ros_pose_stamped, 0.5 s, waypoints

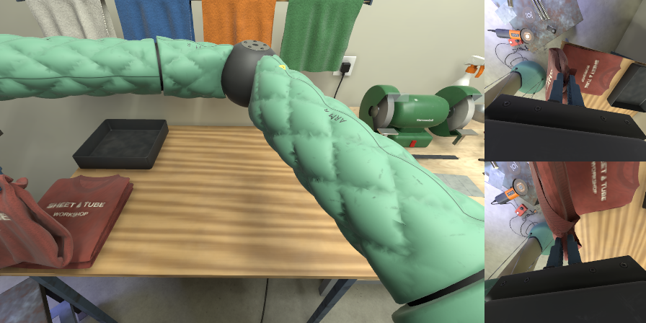R 428 475 1125, 0 0 -100, 100 1 0, 10. L 426 681 1124, 1 0 -100, 100 1 1, 10. Base. Head 0 41. Camera 143 11 1434, 75 0 -66, 0 -100 1
right_pose: {position: {x: 0.4284, y: 0.4747, z: 1.1246}, orientation: {x: -0.704, y: -0.710, z: 0.001, w: 0.001}}
right_gripper: {position: 0.0099}
left_pose: {position: {x: 0.4257, y: 0.6806, z: 1.1240}, orientation: {x: 0.702, y: 0.712, z: 0.002, w: 0.002}}
left_gripper: {position: 0.0096}
base: {forward: 0.0000, left: 0.0000, turn_left: 0.000}
head: {pan: 0.002, tilt: 0.716}

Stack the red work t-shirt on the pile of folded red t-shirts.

right_pose: {position: {x: 0.4278, y: 0.4711, z: 1.1250}, orientation: {x: -0.703, y: -0.712, z: 0.001, w: 0.001}}
right_gripper: {position: 0.0057}
left_pose: {position: {x: 0.4258, y: 0.6772, z: 1.1249}, orientation: {x: 0.701, y: 0.713, z: 0.002, w: 0.002}}
left_gripper: {position: 0.0053}
head: {pan: 0.005, tilt: 0.717}
